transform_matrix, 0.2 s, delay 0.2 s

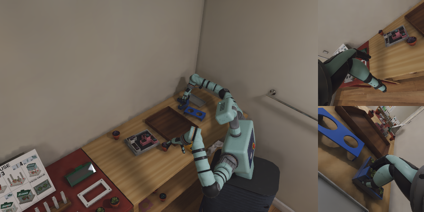R 592 -462 53, 0 0 -100, 39 92 0, 27, tips 12 18 104, 18 57 105, 3 58 105. L 412 339 315, 0 0 -100, -100 0 0, 81, tips 13 10 103, 18 -89 104, 3 -90 105. Base. Camera 118 1362 1500, 29 -72 -63, -92 -39 3
right matrix: -0.921 0.389 -0.003 0.592 0.389 0.921 0.000 -0.462 0.003 -0.001 -1.000 0.053; gripper: 0.027; thumb: 0.012 0.018 0.104; index: 0.018 0.057 0.105; middle: 0.003 0.058 0.105
left matrix: 0.000 -1.000 0.000 0.412 -1.000 0.000 0.000 0.339 0.000 0.000 -1.000 0.315; gripper: 0.081; thumb: 0.013 0.010 0.103; index: 0.018 -0.089 0.104; middle: 0.003 -0.090 0.105
base: 0.000 0.000 0.000

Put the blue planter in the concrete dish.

right matrix: -0.921 0.389 -0.002 0.592 0.389 0.921 0.001 -0.461 0.002 0.000 -1.000 0.116; gripper: 0.012; thumb: 0.015 0.042 0.097; index: 0.017 0.042 0.101; middle: 0.004 0.050 0.102
left matrix: 0.000 -1.000 0.001 0.412 -1.000 0.000 0.000 0.339 0.000 -0.001 -1.000 0.315
